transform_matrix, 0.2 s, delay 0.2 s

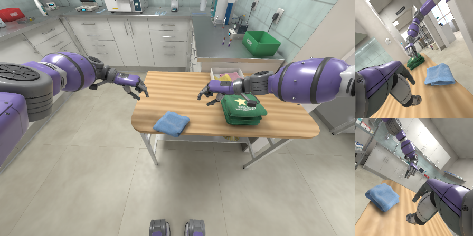R 565 -127 929, 17 40 -90, 31 85 43, 21, tips 15 21 124, 15 72 126, 7 43 75, -10 40 66. L 605 172 919, 0 -38 -93, 0 93 -38, 20, tips 15 -22 124, 16 -71 125, 6 -44 74, -10 -40 66. Base. Head 0 52. Camera 160 0 1311, 62 0 -78, 0 -100 0
right matrix: -0.938 0.305 0.166 0.565 0.347 0.851 0.395 -0.127 -0.021 0.428 -0.904 0.929; gripper: 0.021; thumb: 0.015 0.021 0.124; index: 0.015 0.072 0.126; middle: 0.007 0.043 0.075; ring: -0.010 0.040 0.066
left matrix: -1.000 -0.004 0.000 0.605 -0.004 0.926 -0.378 0.172 0.001 -0.378 -0.926 0.919; gripper: 0.020; thumb: 0.015 -0.022 0.124; index: 0.016 -0.071 0.125; middle: 0.006 -0.044 0.074; ring: -0.010 -0.040 0.066
base: 0.000 0.000 0.000
head: -0.002 0.902

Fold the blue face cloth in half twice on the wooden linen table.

right matrix: -0.857 0.433 0.280 0.518 0.515 0.739 0.434 -0.123 -0.019 0.516 -0.856 0.924; gripper: 0.023; thumb: 0.015 0.020 0.124; index: 0.015 0.073 0.126; middle: 0.007 0.044 0.074; ring: -0.010 0.041 0.065
left matrix: -1.000 -0.004 0.001 0.605 -0.004 0.926 -0.378 0.172 0.001 -0.378 -0.926 0.919; thumb: 0.015 -0.023 0.124; index: 0.015 -0.071 0.125; ring: -0.010 -0.041 0.065
